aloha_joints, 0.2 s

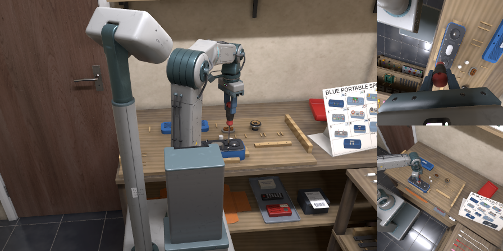R joints 16 -5 -17 110 -2 75 37, 355 -200 266, 0 -1 -100, 93 37 -1, 31. Torso joints 412. Base. Camera -734 58 820, 87 -7 -49, -10 -99 -2
[0.279, -0.082, -0.289, 1.913, -0.039, 1.304, 0.638, 0.28, 0.412, 0.000, 0.000, 0.000]

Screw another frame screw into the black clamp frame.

[0.252, -0.087, -0.315, 1.918, -0.039, 1.298, 0.125, 0.00, 0.412, 0.000, 0.000, 0.000]
